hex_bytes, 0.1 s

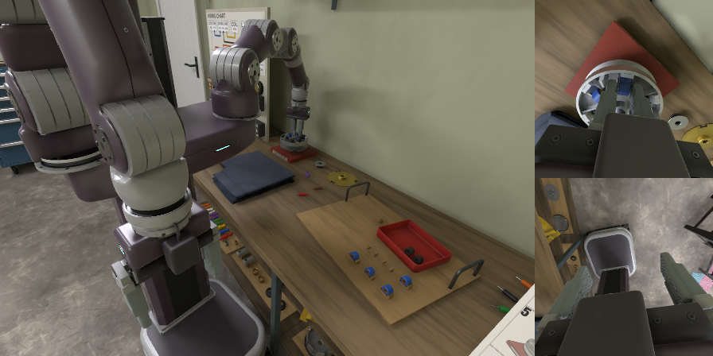R -117 319 237, 0 100 0, -72 0 -70, 94. L 141 463 1187, 0 100 0, 90 0 -44, 22. Base. Camera 555, 0 51 86, 100 -1 0

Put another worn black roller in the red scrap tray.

8008008008008008000007C4801761800800800C4E800800800
